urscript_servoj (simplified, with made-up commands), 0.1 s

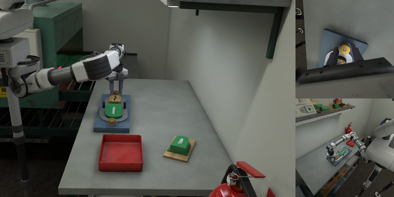R joints 26 109 -86 113 109 -86 144, 612 238 48, 0 -1 -100, 84 54 -1, 40. Torso joints 527. Base. Camera 685 -1203 607, 6 92 -38, 100 -4 5
servoj([0.4567, 1.8991, -1.5048, 1.9747, 1.9018, -1.5082, 2.5150])
rq_move(163)
set_torso([0.527])
set_base([0.000, 0.000, 0.0000])

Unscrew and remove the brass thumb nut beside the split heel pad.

servoj([0.4566, 1.8987, -1.5044, 1.9747, 1.9017, -1.5086, 2.5127])
rq_move(221)
set_base([0.000, 0.000, -0.0004])
